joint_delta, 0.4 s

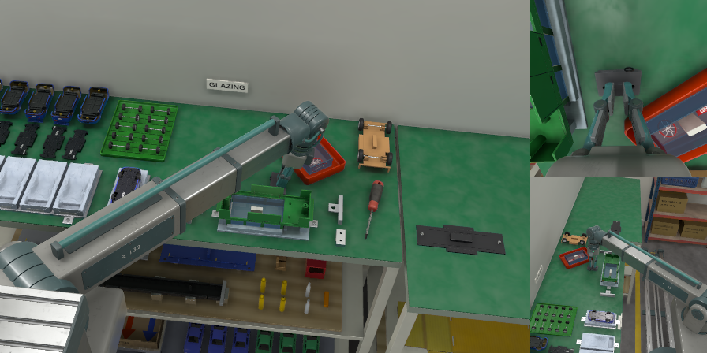R joints 40 87 142 142 9 -95 49, 614 -431 26, -1 22 -98, 100 1 0, 13. Torso joints 599. Base. Camera -562 -425 1337, 67 2 -74, 9 -99 5

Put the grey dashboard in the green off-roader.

R500511500500500489502495
